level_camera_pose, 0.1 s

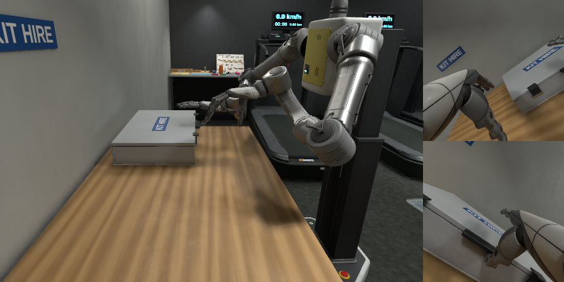R -74 379 1311, -59 81 -3, -81 -59 -4, 104, tips 14 24 135, 29 155 104, 5 166 110, -19 156 105. L 58 267 1004, -41 91 -2, 91 41 5, 104, tips 9 10 133, 24 -110 136, 6 -113 136, -12 -113 132. Base. Camera 479, 1 34 94, 100 -2 0
R482595578441581497419441496104t500500500i500500500m500500500r500500500 L515567501459591498591541505104t500500500i500500500m500500500r500500500 B500500500

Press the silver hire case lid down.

R482594578442581497419442496104t501503500 Li500498499
